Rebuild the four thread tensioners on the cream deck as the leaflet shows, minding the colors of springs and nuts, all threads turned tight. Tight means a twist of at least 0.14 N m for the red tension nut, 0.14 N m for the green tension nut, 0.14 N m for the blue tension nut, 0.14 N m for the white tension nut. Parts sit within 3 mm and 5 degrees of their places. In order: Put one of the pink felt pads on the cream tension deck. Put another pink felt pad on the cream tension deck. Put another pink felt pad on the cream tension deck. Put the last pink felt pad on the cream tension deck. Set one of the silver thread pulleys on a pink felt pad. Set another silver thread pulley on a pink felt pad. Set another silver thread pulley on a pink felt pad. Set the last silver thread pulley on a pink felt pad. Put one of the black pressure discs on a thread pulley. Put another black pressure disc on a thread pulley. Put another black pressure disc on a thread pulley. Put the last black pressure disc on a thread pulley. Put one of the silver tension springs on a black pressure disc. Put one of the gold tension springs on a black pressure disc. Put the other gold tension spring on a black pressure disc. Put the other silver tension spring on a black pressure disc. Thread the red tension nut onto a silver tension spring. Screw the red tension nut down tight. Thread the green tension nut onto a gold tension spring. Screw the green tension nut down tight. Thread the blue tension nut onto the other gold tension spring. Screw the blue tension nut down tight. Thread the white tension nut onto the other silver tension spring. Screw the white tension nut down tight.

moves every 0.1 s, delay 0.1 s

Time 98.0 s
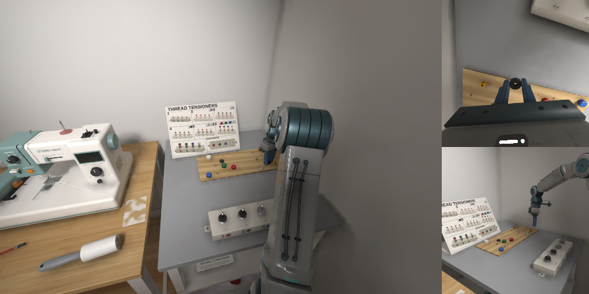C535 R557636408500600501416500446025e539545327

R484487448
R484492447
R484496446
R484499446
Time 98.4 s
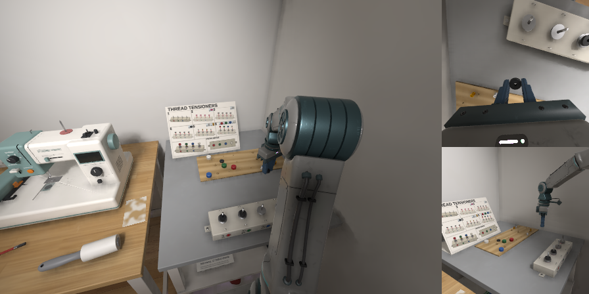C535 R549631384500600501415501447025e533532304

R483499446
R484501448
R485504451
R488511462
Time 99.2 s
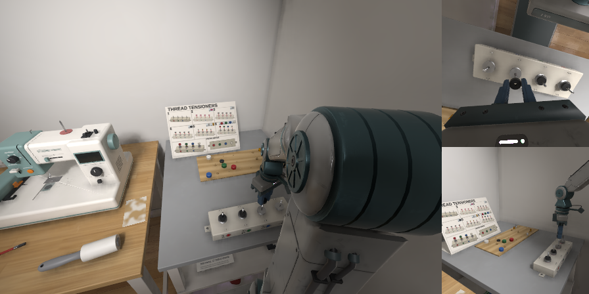C535 R539635353500600500416500446025e527527281

hold
hold
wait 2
R500506500
R500511500
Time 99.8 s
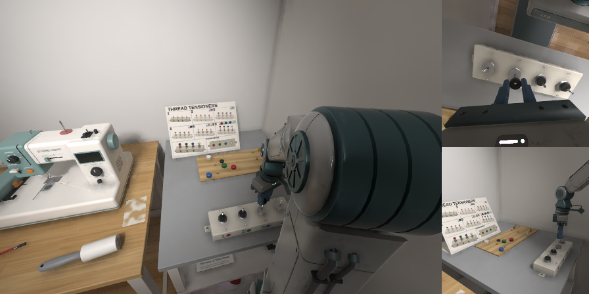C535 R539635353500600500416500447025e527527281

R500512500
R500509500
hold
hold
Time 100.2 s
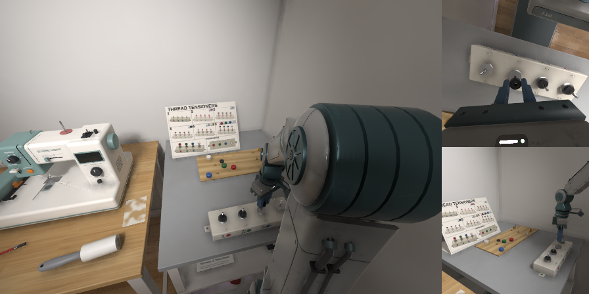C535 R539639353500600500416500446025e527528283

hold
R500510500
R501519500
R501521500
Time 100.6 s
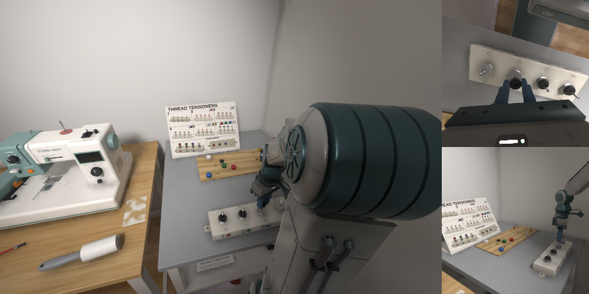C535 R539642353500600500416500446025e528528287

R500514500
R500507500
R500503500500500500510
R500501500500500500509
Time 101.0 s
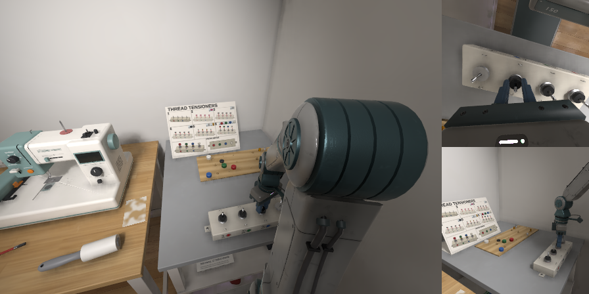C535 R539647353500600500416500446026e529528289

hold
hold
hold
hold
R500484500
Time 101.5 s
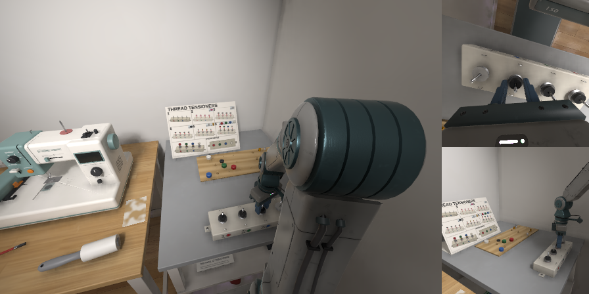C535 R539648353500600500416500446034e529528290

R499469501
R497465506
R493473515500501500500
R487483530500503500500
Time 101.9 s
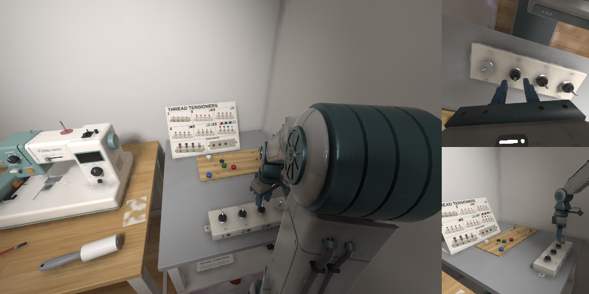C535 R538636356500600500415500447034e527528283

R481489542500504500500
R478495549499505500500
R478498550500506500500
R477500550500506500500
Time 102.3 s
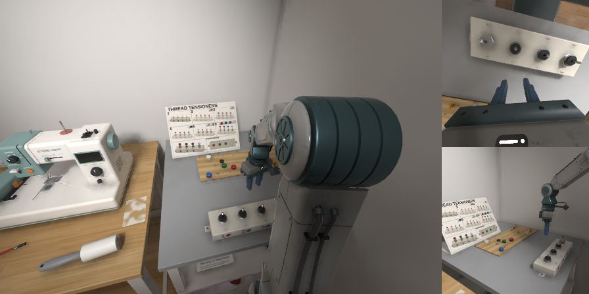C535 R530633374501600500412500453034e528530298

R477500550500506501500e502514543
R477501550500506501500
R479502550501506500500
R477506549501506500500
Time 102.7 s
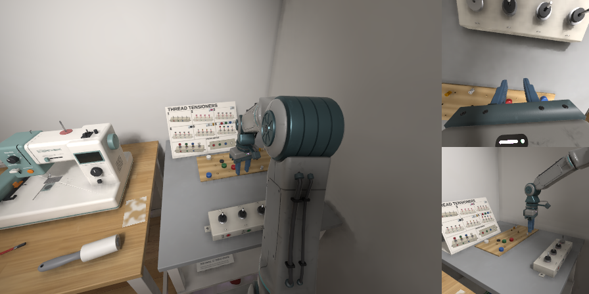C535 R521633395500600499408500461034e527537316

R478511549501506500500
R479514549501506501500
R479516549500505501500
R479516548500506500500
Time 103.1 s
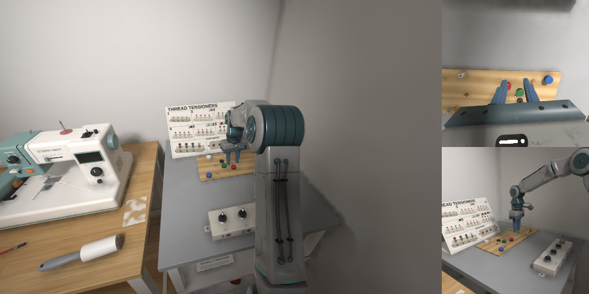C535 R513637413500600500405500468034e525545329

R480517548501506500500
R480518546501506500500
R482521543501505500500
R485523534501504500500
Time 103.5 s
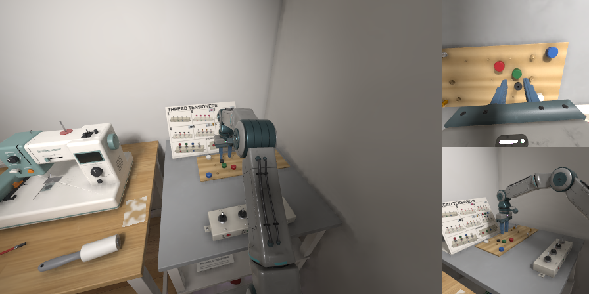C535 R504646434500600499403500476034e518566350

R490522522
R496513511
R499505504
hold
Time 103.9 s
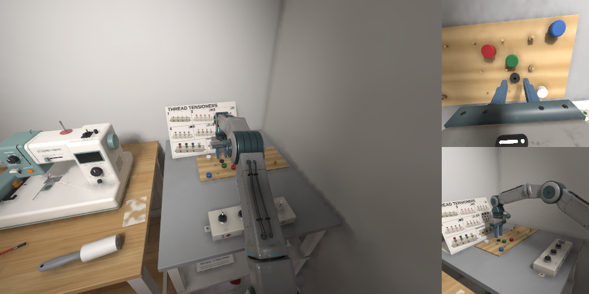C535 R501652440500600500402500478034e516575355

hold
hold
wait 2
R501509500
R501517500
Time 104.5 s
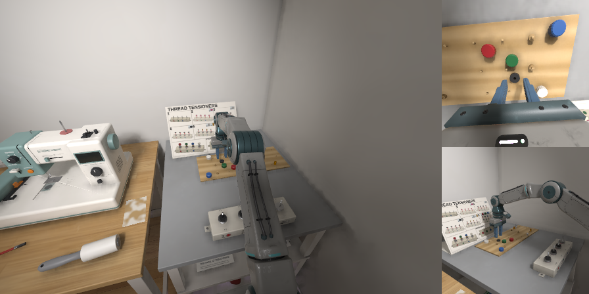C535 R501652440500600501402500478034e516574355

R501520500
R500515500
R500508500
R500503500
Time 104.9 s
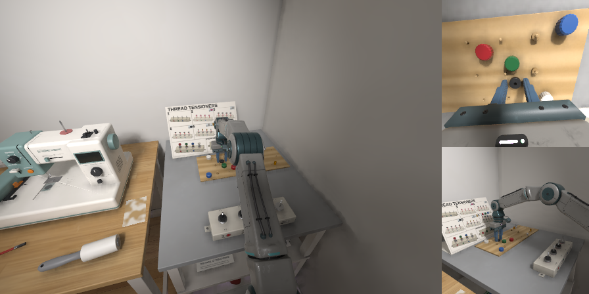C535 R502659440500600500402500478034e516577356

hold
R500500500500500500466
hold
hold
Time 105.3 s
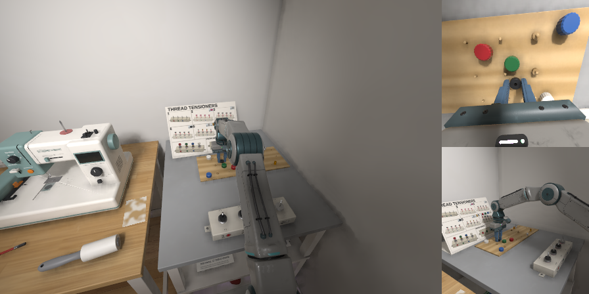C535 R502659440500600500402500478025e516577356

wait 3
R500488499
R501477498
R504469494
R509471487
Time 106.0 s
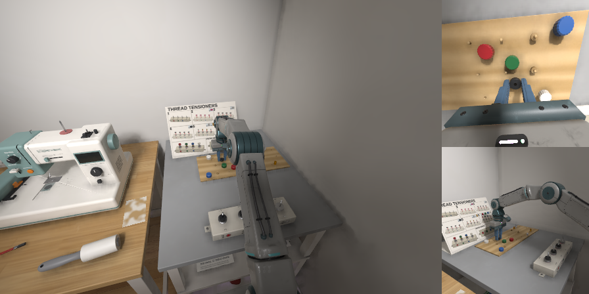C535 R502653440500600501402500478025e517573354

R518472475
R525475464
R530478456
R531481454
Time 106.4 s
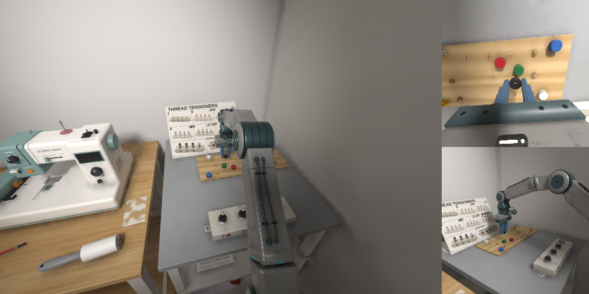C535 R510643429500600501402500478025e522557342

R531482454
R531483455
R532484455
R533485454
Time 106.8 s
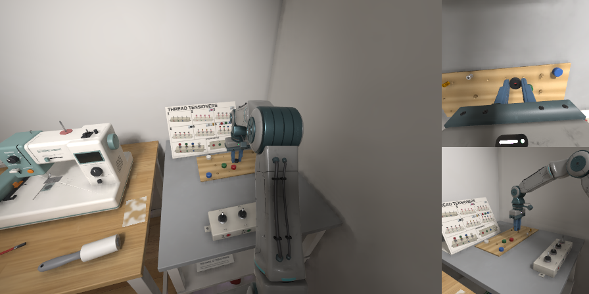C535 R521636412500600501402500478025e527545329

R533489453
R533494453
R533498453
R534498453499500499500
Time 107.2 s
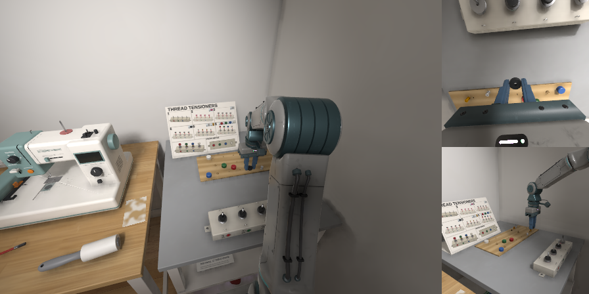C535 R536632390500600501402500478025e531534308

R534498453
R533499453
R532501454
R530504457
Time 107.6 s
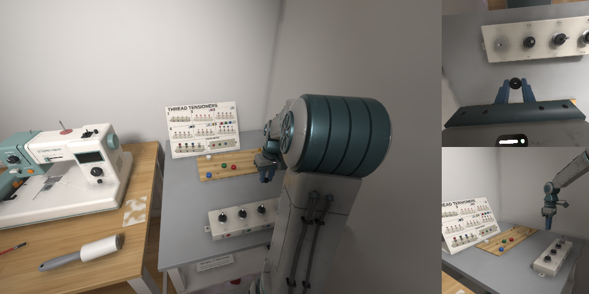C535 R549631371500600500402500478025e531529294

R524509466
R517513476
R509510488
R503504496
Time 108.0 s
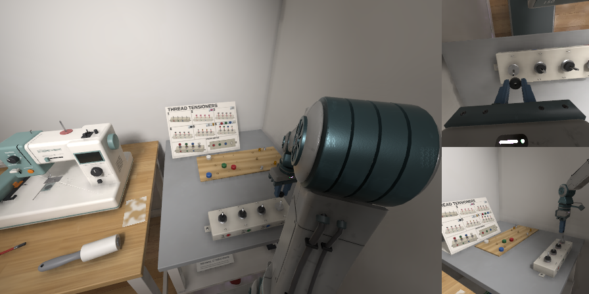C535 R558635358500600500402500478025e531528288

hold
hold
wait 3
R500506500
R500511500
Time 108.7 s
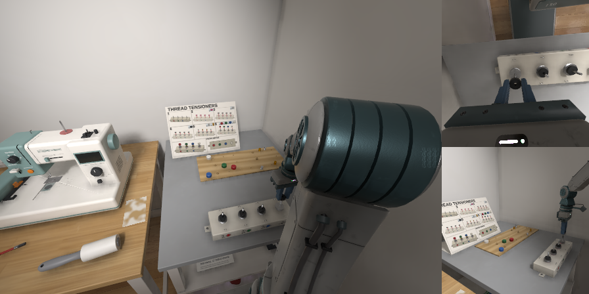C535 R558635357500600500402500478025e531528288

R500512500
R500509500
R500505500
hold
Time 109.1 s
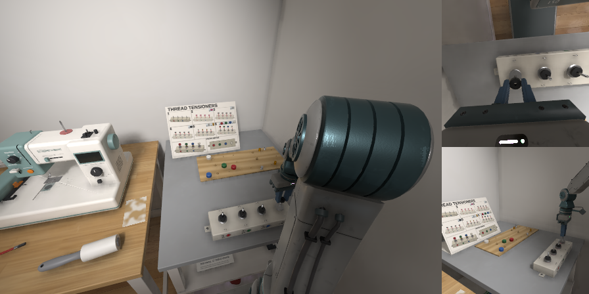C535 R558639357500600500402500478025e532529291

hold
hold
R500510500
R500519500
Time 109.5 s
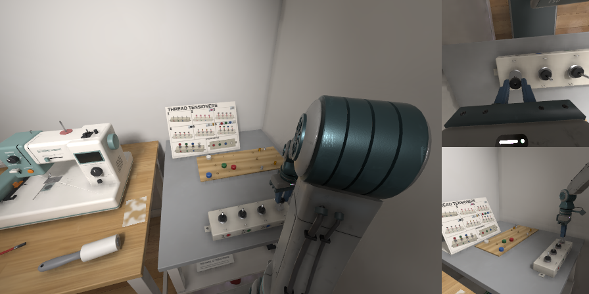C535 R558641358500600500402500478025e533529292

R500521500
R500514500
R500507500
R500503500500500500510
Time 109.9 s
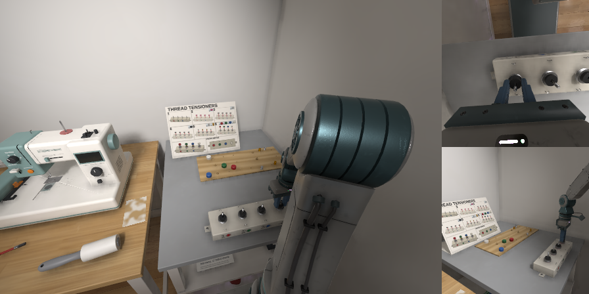C535 R558648357500600500402500478025e534530296

R500500500
hold
hold
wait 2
R500482500
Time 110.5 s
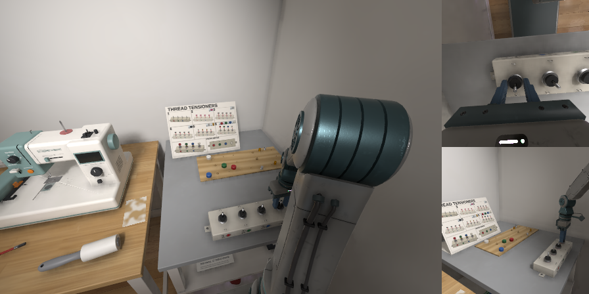C535 R558648357500600500402500478035e534530296

R500466502
R499462509
R499471521500500500487
R498482539
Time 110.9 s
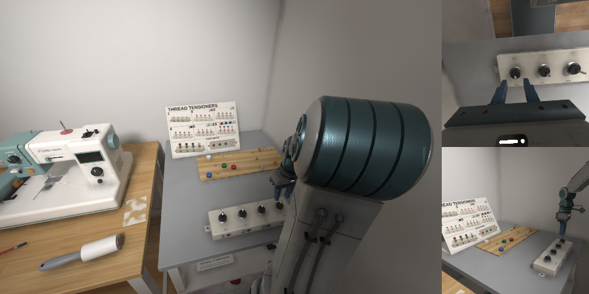C535 R558635361500600500402500478021e532529291

R497490552
R497496559
R497500560
R497505558e512520546
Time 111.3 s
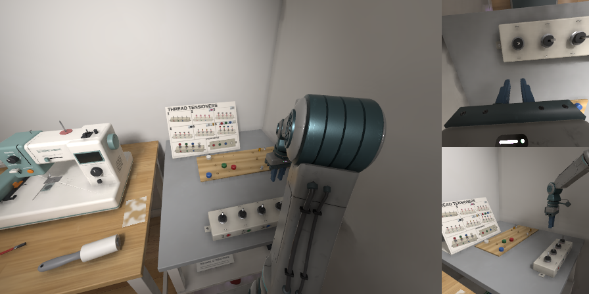C535 R557632384500600500402500478022e535534308

R497511557
R498518556
R497522555
R497526554501500501500
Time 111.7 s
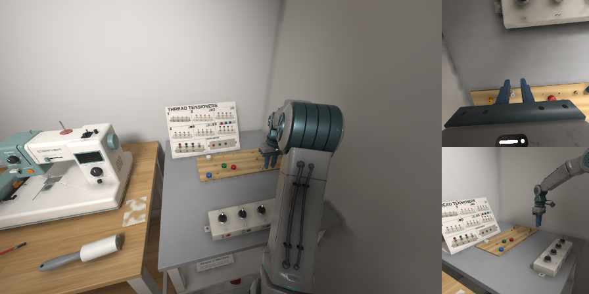C535 R556638407501600499402500478022e539545328

R498527550
R499528538
R499527525
R500517512
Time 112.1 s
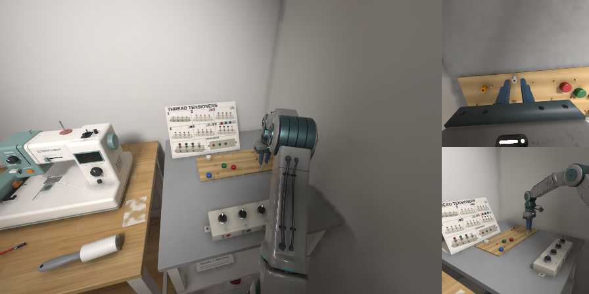C535 R555648422500600499402500478022e541556340

hold
hold
hold
hold
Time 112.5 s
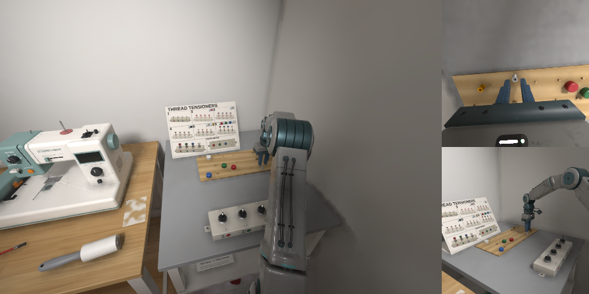C535 R555651424500600500402500478022e541560343

hold
R500500500
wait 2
R500509500
R501517500
R501520500
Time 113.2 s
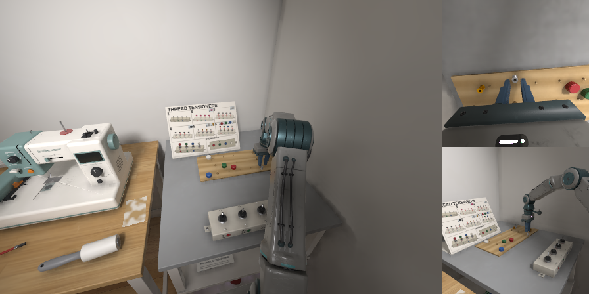C535 R556654424500600500402500478022e541561344

R500515499
R500508499
R500503500
hold
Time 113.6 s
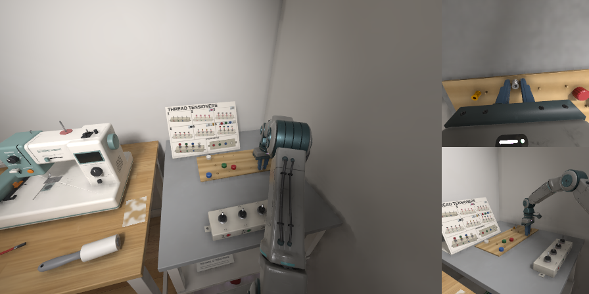C535 R556658424500600500402500478022e542562345

R500500500500500500478
hold
hold
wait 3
R500489500
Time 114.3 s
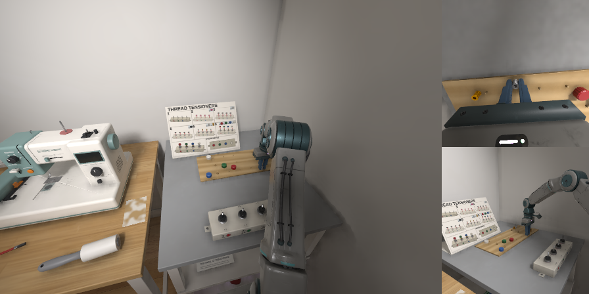C535 R556659424500600500402500478014e541562345

R499478499
R495470493
R490471486
R482473474
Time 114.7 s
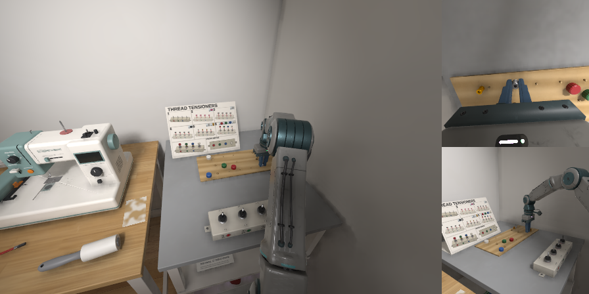C535 R554650422500600501402500478014e540556340

R476476464
R471478458
R470480456
R471482456
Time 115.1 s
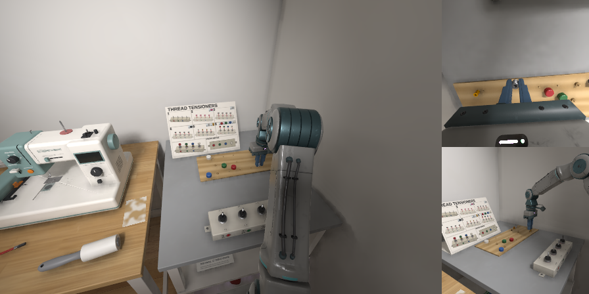C535 R544640408500600501402500478014e534543326

R471483456499500500500
R470484456
R469486455
R470490454
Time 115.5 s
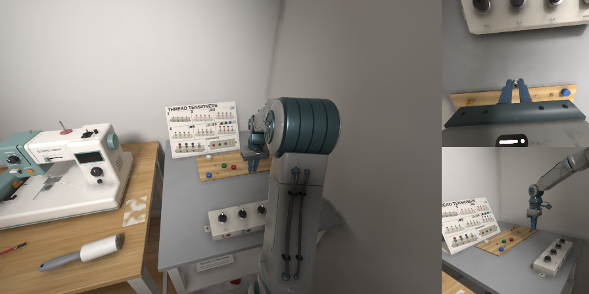C535 R532633390500600501402500478014e529534309

R470494454
R469497454499500499500
R468498454
R469498454
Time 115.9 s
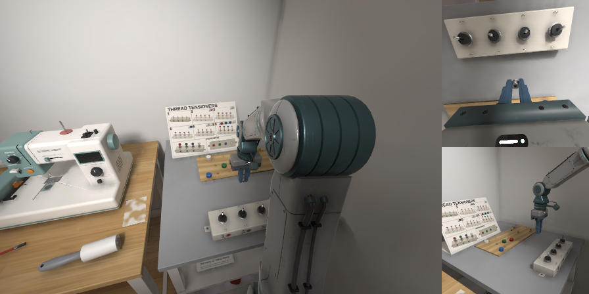C535 R519631371501600501402501478014e525529292

R470499454
R470501455
R472504458
R478509468
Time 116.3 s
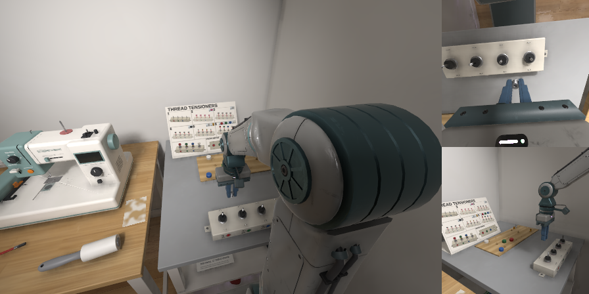C535 R506631353501600501402501478013e524527278

R485513478
R493510489
hold
hold
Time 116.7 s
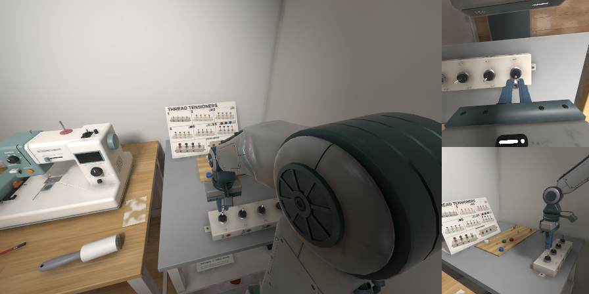C535 R501635345500600500402501478013e523527275

hold
hold
R500500500
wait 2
R500506500
R500511499
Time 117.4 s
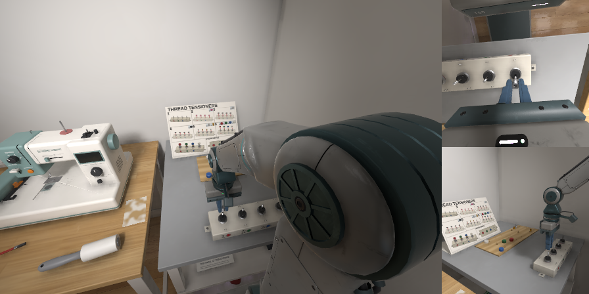C535 R501636345500600500402500478013e523527276

R500512500
R500509500
hold
hold
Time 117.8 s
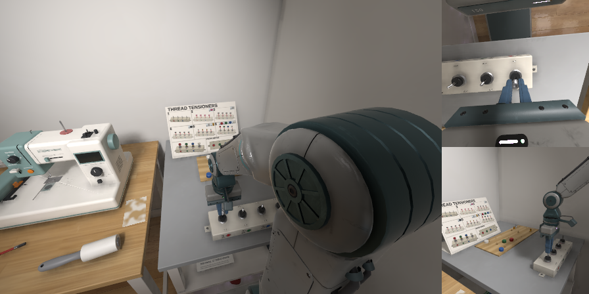C535 R501639345500600500402500478013e523527278

hold
R500508500
R500515500
R500515500
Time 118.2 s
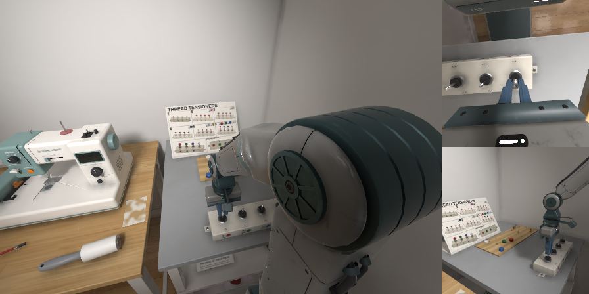C535 R501641345500600500402500478014e523527279

R500510500
hold
R500502500500500500510
R500500500500500500509
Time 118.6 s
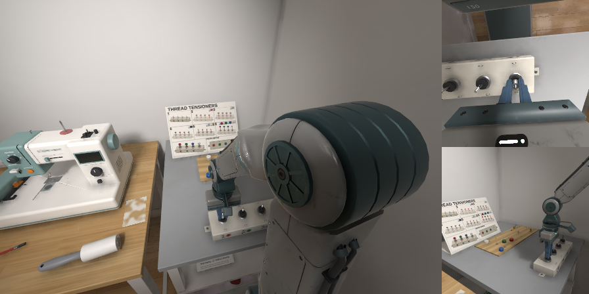C535 R501645345500600500402500478013e522528283

hold
hold
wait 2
R501485500
R502472502
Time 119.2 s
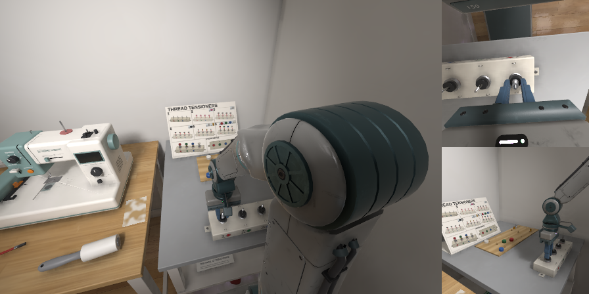C535 R501645345500600500402500478022e523527281

R509470511500502500500
R518479523500505500500
R528488535500508500500
R534493540500511500500
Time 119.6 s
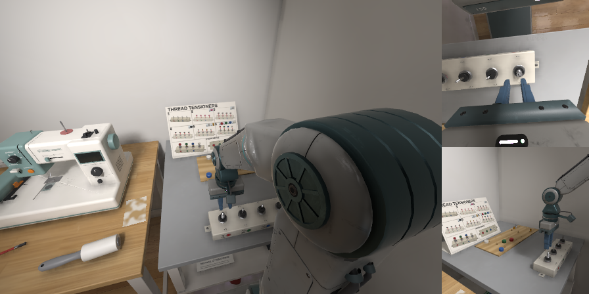C535 R506634351500600500402500483022e524527280

R536497544500513500500
R537499545500513500500
R537499545500512500500
R537500545501512500500
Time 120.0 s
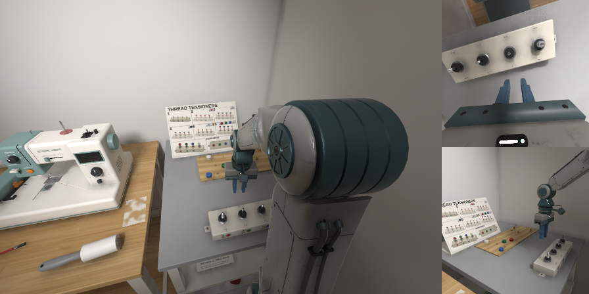C535 R519633366500600500400500498022e525529291

R536500545501513500500
R536501545501513500500
R536503545500513500500
R537506544500513500500
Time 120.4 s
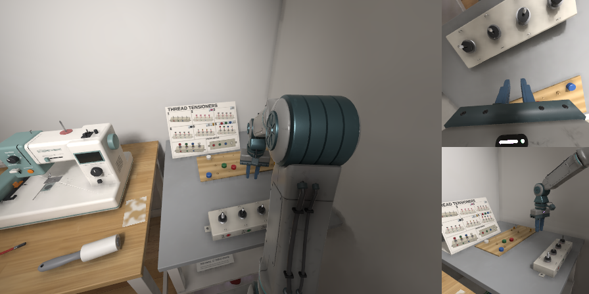C535 R536633387500600500402500518022e530535311

R536509544500512500500
R536511544501512500500
R535513544501513500500
R536514543501513500500
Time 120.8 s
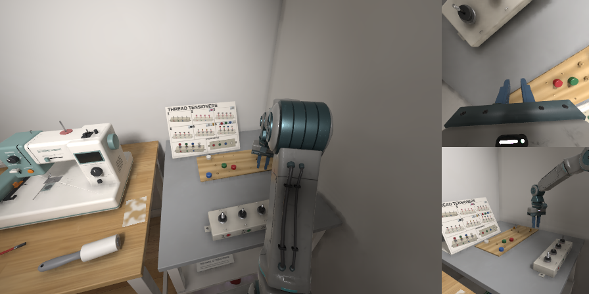C535 R549636403500600499406500533022e534542324

R536514543500513500500
R536514543500512500500
R535516543501512500500
R533518540501512500500
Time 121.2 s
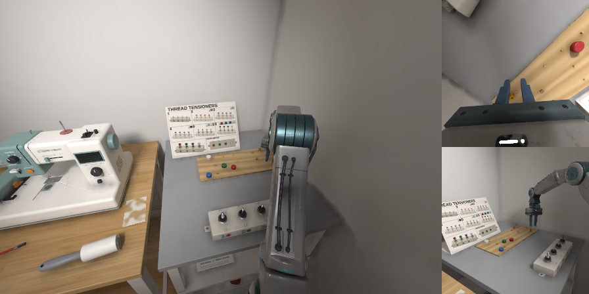C535 R566643422500600499414500551022e542561344

R526520531501509500500
R518520522501505499500
R509513511501502499500
hold
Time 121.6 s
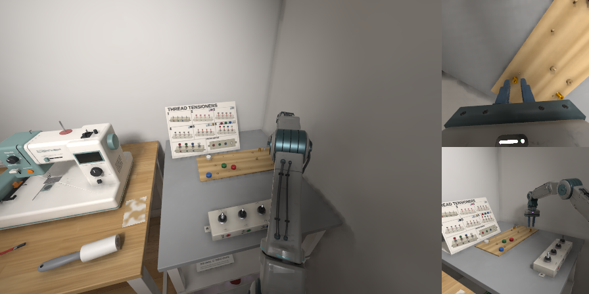C535 R575650433500600500420500560022e546573352

hold
R499499500500500500500
R499500500
hold
